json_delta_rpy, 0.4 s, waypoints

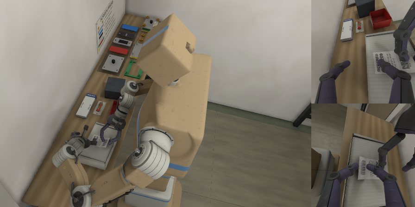R 267 4 92, 27 57 -77, 95 -2 32, 18, tips 0 -19 147, 0 15 146. L 374 11 89, 10 -70 -70, -98 3 -17, 68, tips 0 44 146, 0 -40 147. Base. Camera 18 675 1242, 4 -65 -76, -97 -21 13

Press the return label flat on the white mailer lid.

{"right": {"position": {"x": -7.3, "y": -0.6, "z": 1.7}, "rotation": {"roll": 0.0, "pitch": -1.4, "yaw": 0.0}, "grip": 0.12, "thumb": {"thumb_x": 0.0, "thumb_y": 1.7, "thumb_z": -1.1}, "index": {"index_x": 0.0, "index_y": 0.1, "index_z": 0.0}}, "left": {"position": {"x": 0.8, "y": 1.1, "z": -3.1}, "rotation": {"roll": 0.3, "pitch": -0.8, "yaw": 0.2}, "grip": 0.41, "thumb": {"thumb_x": 0.0, "thumb_y": -5.9, "thumb_z": -0.1}, "index": {"index_x": 0.0, "index_y": 0.4, "index_z": 0.0}}, "base": {"forward": -0.2, "left": 0.0, "turn_left": 0.0}}
